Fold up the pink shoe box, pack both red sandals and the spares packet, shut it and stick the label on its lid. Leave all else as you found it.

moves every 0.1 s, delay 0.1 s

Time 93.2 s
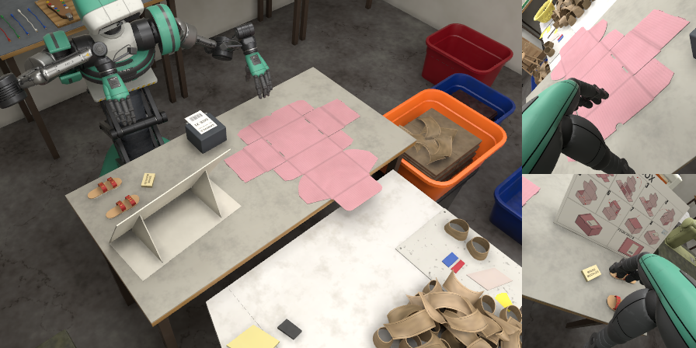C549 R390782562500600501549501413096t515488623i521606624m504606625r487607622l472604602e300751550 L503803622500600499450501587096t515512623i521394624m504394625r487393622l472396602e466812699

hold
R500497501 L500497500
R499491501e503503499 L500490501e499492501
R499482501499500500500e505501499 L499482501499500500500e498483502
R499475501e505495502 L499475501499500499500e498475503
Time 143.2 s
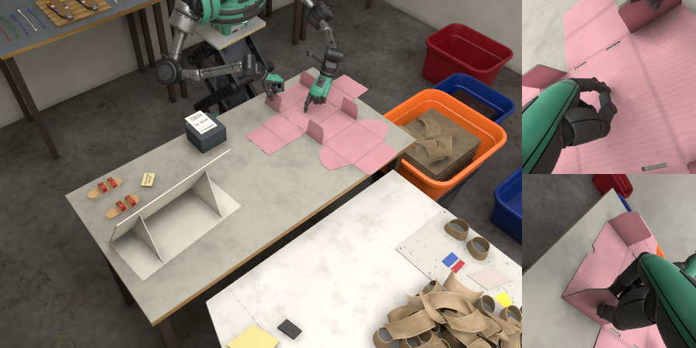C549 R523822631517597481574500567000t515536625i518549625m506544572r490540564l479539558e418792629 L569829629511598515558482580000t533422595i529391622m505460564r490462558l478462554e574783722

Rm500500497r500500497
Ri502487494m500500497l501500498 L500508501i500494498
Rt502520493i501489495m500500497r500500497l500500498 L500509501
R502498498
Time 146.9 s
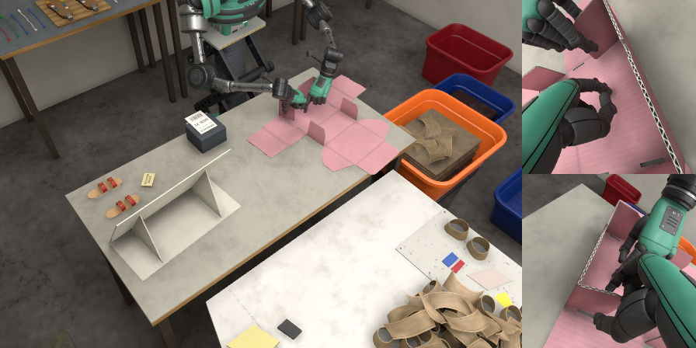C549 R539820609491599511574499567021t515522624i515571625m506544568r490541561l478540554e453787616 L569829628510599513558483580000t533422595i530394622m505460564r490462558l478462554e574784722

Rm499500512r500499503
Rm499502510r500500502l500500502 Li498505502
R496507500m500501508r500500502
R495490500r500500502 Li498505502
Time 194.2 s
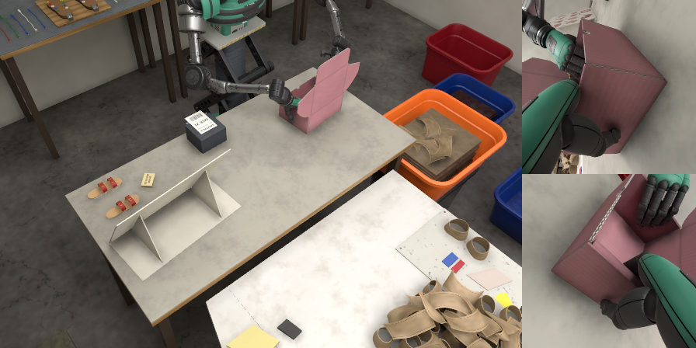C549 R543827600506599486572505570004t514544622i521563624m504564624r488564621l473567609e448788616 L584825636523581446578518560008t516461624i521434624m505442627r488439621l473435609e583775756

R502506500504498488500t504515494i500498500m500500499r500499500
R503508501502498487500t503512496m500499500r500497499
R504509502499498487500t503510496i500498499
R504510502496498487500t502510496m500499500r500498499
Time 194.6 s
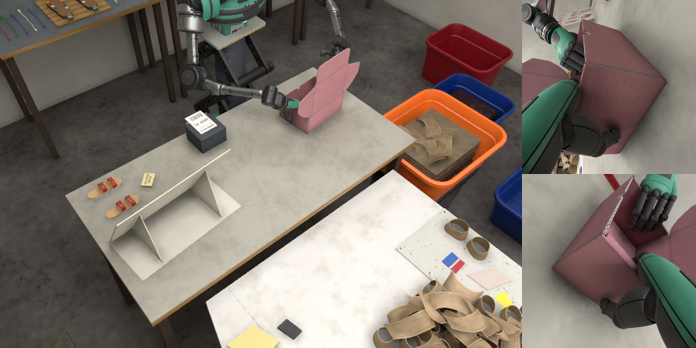C549 R544828600525596490569490571006t516544622i521564624m504565624r488565621l473568609e442791619 L584825637523581446578518560008t516461624i521434624m505442627r488440621l473435609e583775756

R503510502494498487500t501510496i500500499
R502512502493497487500t500513495i500499500m500501500
R502514502491497487500
R502515502490497487500
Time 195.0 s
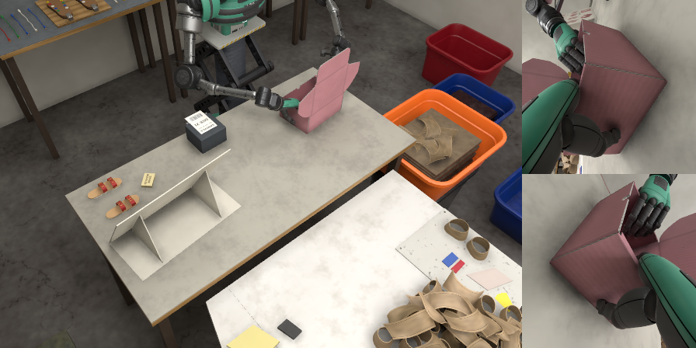C549 R545827600539591484566485573008t520542623i521564623m504565624r488564621l473568609e438792622 L584825637523581446578518560008t516461624i521434624m505442627r488440621l473435609e583775756

R501516502492497489500
Rt496515494
hold
Rr500501500
Rt496515494 Lt501483493m500509496r500501500
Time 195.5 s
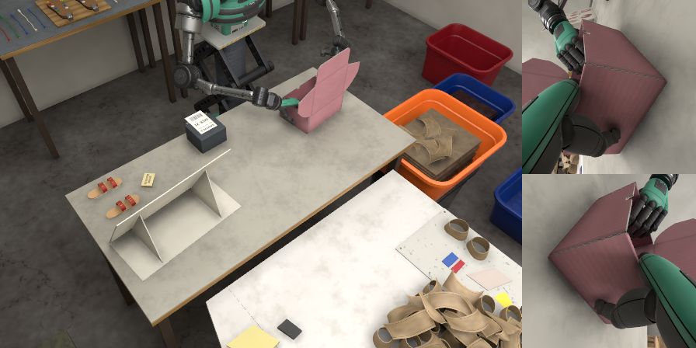C549 R545826599544587479566484574009t521540624i521563624m504566624r488564621l473568609e436794624 L584825637523581446578518560008t516461624i521434624m505442627r488440621l473435609e583775756

R500516503494497492500t495509496i500502500m500501500r500502501l500501500 Lt500493498m500504499
R500515503492496489500t494495499i500506501m500504501r500505501l500504500 Lt500501500m500499500r500499500
R500515503493496490500t494483501i500509502m500507502r500508501l500507500 Lt500501500i500499500r500498500l500499500
R499517503t495482500r500507500l500507500 Lt500501500i500497500m500498500r500497500l500497500
R498519502t498484501r500505500 Lt500502500i500496500m500498500r500497500l500496500
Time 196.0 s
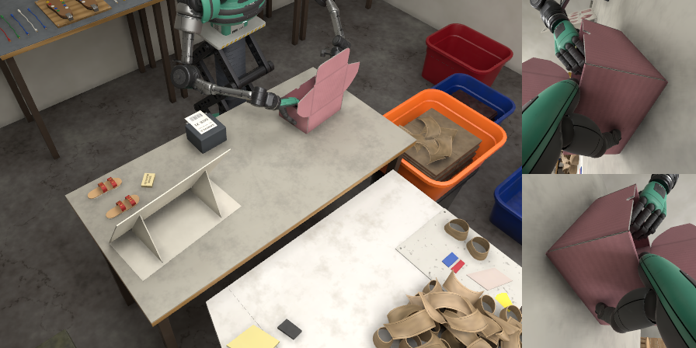C549 R546826599550584478563482575025t516531624i521570625m504571625r488570622l473573609e434794625 L584825637523581446578518560012t516464624i521434624m505441627r488439621l473435609e583775756

R498519502495498495500t499493500i500502500 Lt500505500i500494501m500495500r500495500l500495500
R497520502t500498500 Lt500515500i500486501m500487499r500490500l500490500
Lt500519500i500478501m500486499r500486500l500489500
R497520502 Lt499518500i500475499m500485498r500487500l500488500
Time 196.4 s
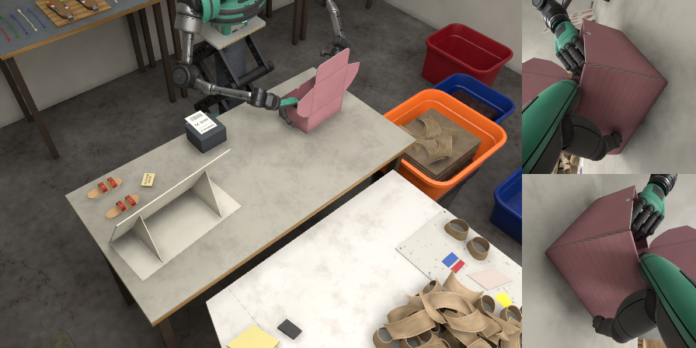C549 R546826599551583478563481575038t515520624i521573625m504573626r488574622l473576609e434794625 L584825636523581446578518560023t516469624i521426625m504436627r488433621l473429609e583775756

Li500480498m500490499r500491500l500494500
Li500487498l500497500
Li500494499
Li500499500
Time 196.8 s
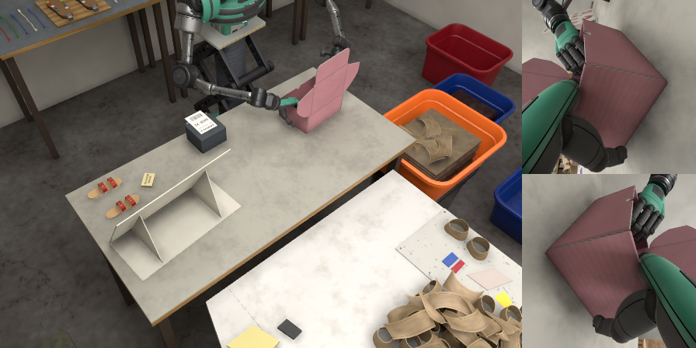C549 R546826599551583478563481575037t515521624i521573625m504573626r488574622l473576609e434794625 L584825636522581446578519560063t515487624i521398623m504420625r488420621l473418609e583775756

Li500504501e492511502
L499510499i500506501e483521502
Li500507501e476528501
L499510498i500506501e473530499
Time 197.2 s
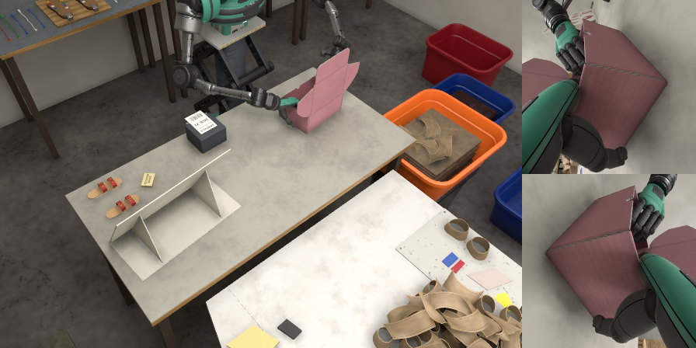C549 R546826599551583478563481575037t515521624i521573625m504573626r488574622l473576609e434794625 L584825637522581446578519560061t515487624i521402624m504420625r488419621l473418609e578781756

Li500506501e470531497
L500509498i500505501e467531494
Le465529491
Le463528489
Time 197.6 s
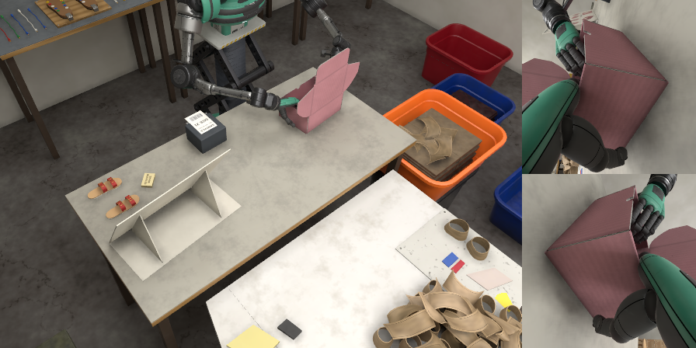C549 R546826599551583478563481575037t515521624i521573625m504573626r488574622l473576609e434794625 L584825636522581445578519559058t515487624i521409625m504420625r488419621l473418609e570790754

Li500501500e461526485
L500508498e460524482
L501508498e459520479
Le459517476
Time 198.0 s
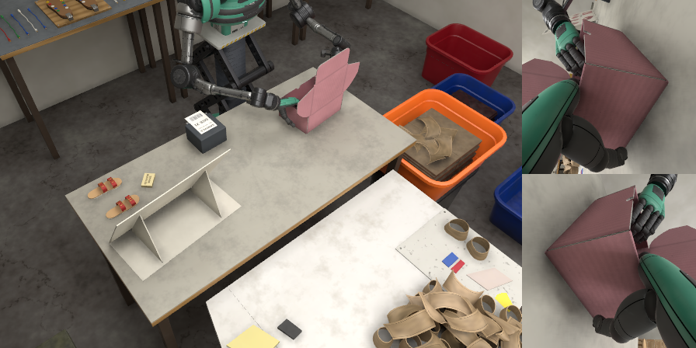C549 R546826599551583478563481575037t515521624i521573625m504573626r488574622l473576609e434794625 L583825637522581445578519559057t515487624i521411626m504420625r488419621l473418609e552801745

Li500499500e468511482
hold
hold
Li500499500
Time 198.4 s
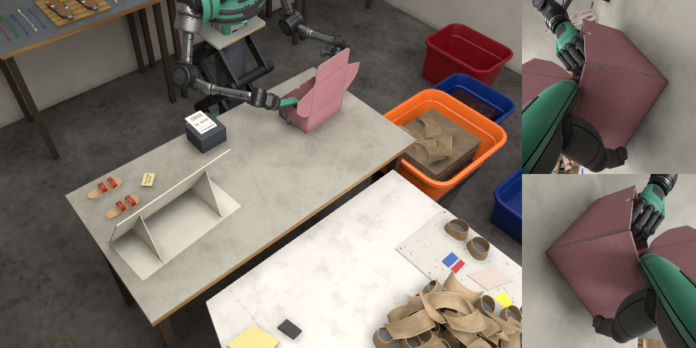C549 R546826599551583478563481575037t515521624i521573625m504573626r488574622l473576609e434794625 L583825637522581445578519559058t515487624i521410626m504420625r488419621l473418609e545804739

Li500499500
R498519502t500498500i500502500m500502500r500502500l500502500 L500507498
R500508503496497497500t500492500i500507500m500508500r500508500l500507500 L499496496500501499500i500499500e508498505
R503493504498495498500t500488500i500512500m500512500r500512500l500511500 L498482494501503500500e517494502
R511471506501493499500 L496462491503505504500i500501500
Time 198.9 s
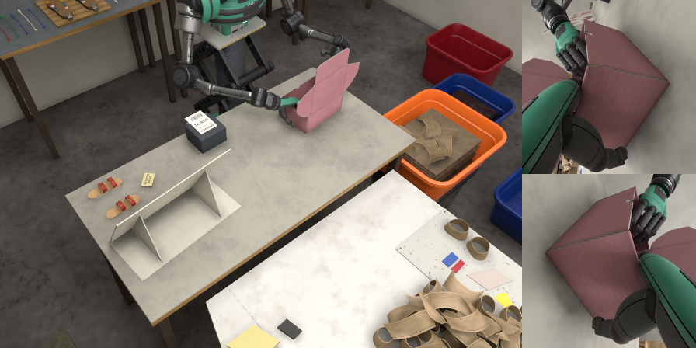C549 R546825600550584479562482577046t515516624i521577625m504577626r488578622l473580609e434794625 L583824636522582446579518559058t515487624i521409626m504420625r488419621l473418609e546804740

R516450508506494500500 L493448492505504510500i500502500
R508444509510500504500l500502500 L493446500508497514500i500504500
R495448507513509508500 L497452511510489515500i500504500
R477461501512515508500 L508465525508483515500i500505500
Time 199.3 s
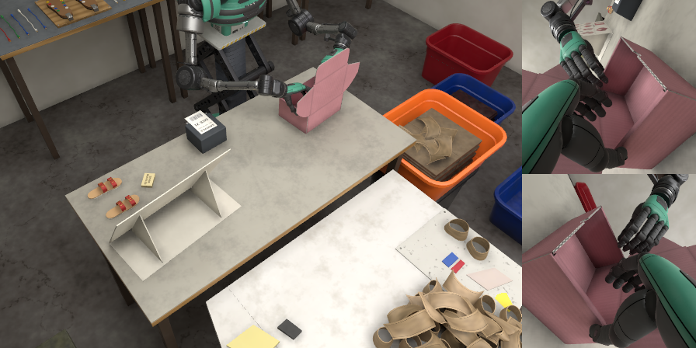C549 R549804604545589491563476574062t515508624i521585625m504585626r488586622l473588609e440789618 L580802636508589456573525563056t515487624i521412626m504420625r488419621l473418609e556799734

R463475494509517507500 L519478536506481514500i500505500
R450489487506518505500 L529490545504480513500i500505500e495504523
R443497482504518503500 L535496550503480512500i500504500e493505525
R439502481503518503500 L537499552503479511500i500503500e493504526
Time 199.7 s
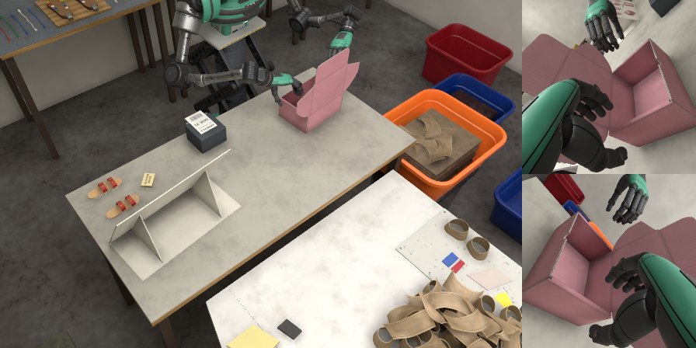C549 R530798599536593490581474553062t515508624i521585625m504585626r488586622l473588609e423787619 L591795653502593462547533582054t515487624i521418626m504420625r488419621l473418609e555800742

R439503481502518503500 L538499552503479511500
R439503480502518503500e451490529 L539499552503479511500
R439504480502518504500e459494535 L537499550502480511500
R439503480502519504500e467498538 L524500534502487507500
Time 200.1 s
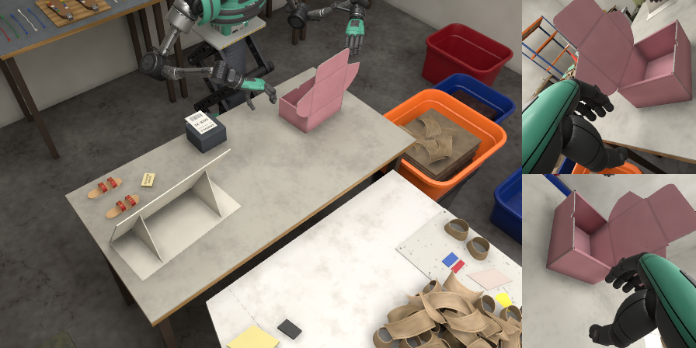C549 R505798591530594485592476529062t515508624i521585625m504585626r488586622l473588609e402783631 L606794675497594465515535592053t515487624i521419626m504420625r488419621l473418609e554800751

R438503479502519504500 L510501514
R438504478502518504500 L502502502501499500500
R438504478502518504500
R438504479502519504500
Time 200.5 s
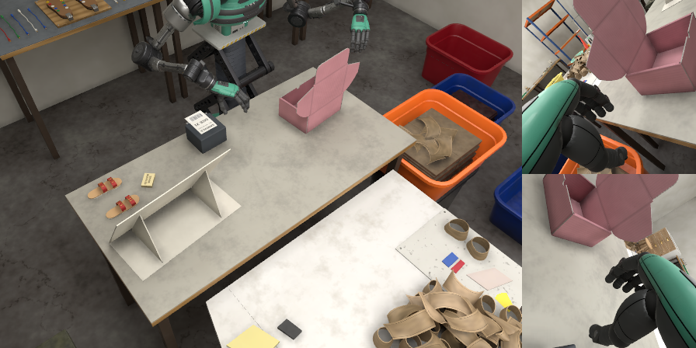C549 R482799583522596481597479507062t515508624i521585625m504585626r488586622l473588609e394783643 L609795678497594466510534593053t515487624i521420626m504420625r488419621l473418609e554800753

R437503480502519504500
R437503480502518503500 L500500500
R437503479502518503500
R438504479503519504500
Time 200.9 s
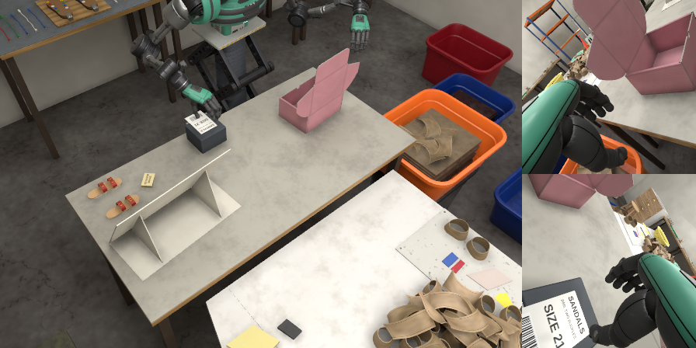C549 R457800575513597479597483481062t515508624i521585625m504585626r488586622l473588609e391783656 L609795679497594466510534593053t515487624i521420626m504420625r488419621l473418609e554800753

R438504479503519504500
R438503479502519503500
R438503479502519503500
R438503480502519504500
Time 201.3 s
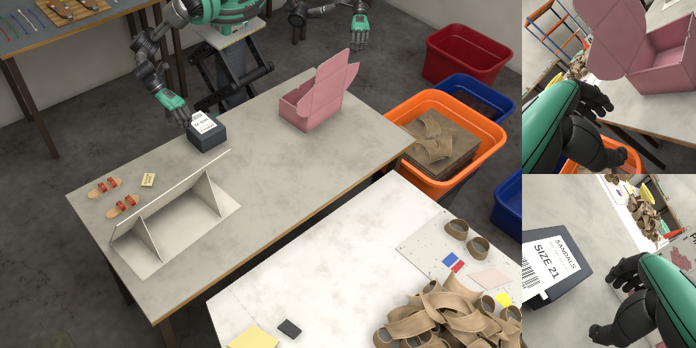C549 R428801566503598481587488452062t515508624i521585625m504585626r488586622l473588609e389782661 L609795678497594466510534593053t515487624i521420626m504420625r488419621l473418609e554800753

R438503480502518504500
R438503479502518503500
R438503479502519503500
R438503479502519503500
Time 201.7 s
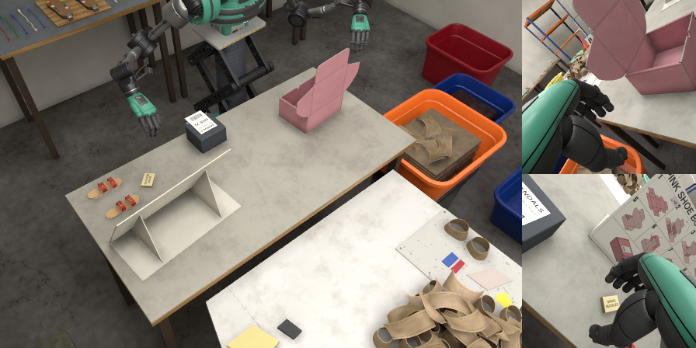C549 R403802557494599485572494431062t515508624i521585625m504585626r488586622l473588609e387780658 L609795678497594466510534593053t515487624i521420626m504420625r488419621l473418609e554800753

R438503479502519504500
R438503479502519504500e493486484
R442503480502517503500e493485482
R461502487501512502500
